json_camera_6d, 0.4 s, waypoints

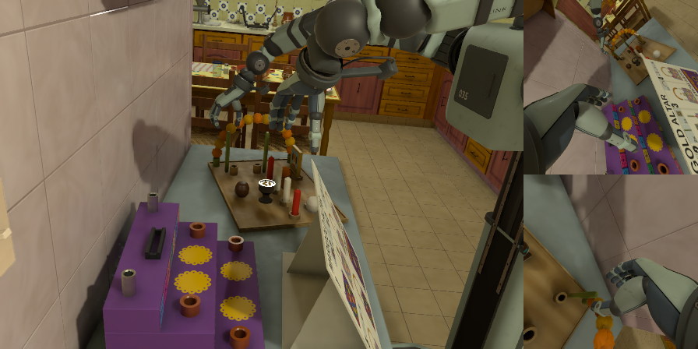R -104 -154 1377, -2 86 51, -96 13 -26, 48, tips 12 9 105, 18 70 105, 3 70 105, -10 70 102. L 59 -63 721, -8 90 42, 40 41 -82, 81, tips 13 10 103, 18 -89 104, 3 -89 105, -11 -90 102. Base. Camera 614, 8 -91 -41
{"right": {"position": [-0.104, -0.154, 1.377], "rotation": [0.288, 0.492, -0.822, -0.958, 0.132, -0.256], "gripper": 0.048, "thumb": [0.012, 0.009, 0.105], "index": [0.018, 0.070, 0.105], "middle": [0.003, 0.070, 0.105], "ring": [-0.010, 0.070, 0.102]}, "left": {"position": [0.059, -0.063, 0.721], "rotation": [0.913, -0.101, 0.395, 0.399, 0.413, -0.818], "gripper": 0.081, "thumb": [0.013, 0.010, 0.103], "index": [0.018, -0.089, 0.104], "middle": [0.003, -0.089, 0.105], "ring": [-0.011, -0.090, 0.102]}, "base": [0.000, 0.000, 0.000]}

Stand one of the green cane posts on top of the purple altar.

{"right": {"position": [-0.105, -0.109, 1.403], "rotation": [0.279, 0.491, -0.825, -0.960, 0.130, -0.248], "gripper": 0.021, "thumb": [0.012, 0.024, 0.105], "index": [0.018, 0.055, 0.106], "middle": [0.003, 0.055, 0.105], "ring": [-0.010, 0.055, 0.102]}, "left": {"position": [0.059, -0.063, 0.722], "rotation": [0.913, -0.101, 0.394, 0.399, 0.413, -0.818], "gripper": 0.081, "thumb": [0.013, 0.010, 0.103], "index": [0.018, -0.089, 0.104], "middle": [0.003, -0.089, 0.105], "ring": [-0.011, -0.090, 0.102]}, "base": [0.000, 0.000, 0.000]}
